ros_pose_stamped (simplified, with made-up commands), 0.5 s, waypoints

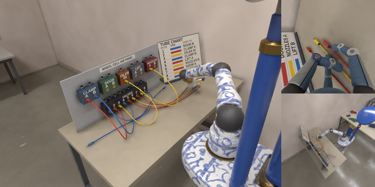R 534 -539 35, 2 -71 -70, -1 70 -71, 31, tips 0 28 102, 18 10 147, -18 11 146. Base. Camera -171 672 814, 65 -57 -51, -70 -71 -9
pose: {position: {x: 0.5339, y: -0.5389, z: 0.0347}, orientation: {x: -0.009, y: 0.922, z: -0.386, w: 0.009}}
gripper: {position: 0.0308}
thumb: {thumb_x: 0.0000, thumb_y: 0.0280, thumb_z: 0.1023}
index: {index_x: 0.0184, index_y: 0.0104, index_z: 0.1467}
middle: {middle_x: -0.0181, middle_y: 0.0106, middle_z: 0.1465}
base: {forward: 0.0000, left: 0.0000, turn_left: 0.000}

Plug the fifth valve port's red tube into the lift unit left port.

pose: {position: {x: 0.5350, y: -0.5585, z: 0.0147}, orientation: {x: -0.014, y: 0.919, z: -0.393, w: 0.012}}
thumb: {thumb_x: 0.0000, thumb_y: 0.0279, thumb_z: 0.1023}
index: {index_x: 0.0183, index_y: 0.0104, index_z: 0.1467}
middle: {middle_x: -0.0186, middle_y: 0.0106, middle_z: 0.1466}
base: {forward: 0.0001, left: 0.0000, turn_left: 0.000}
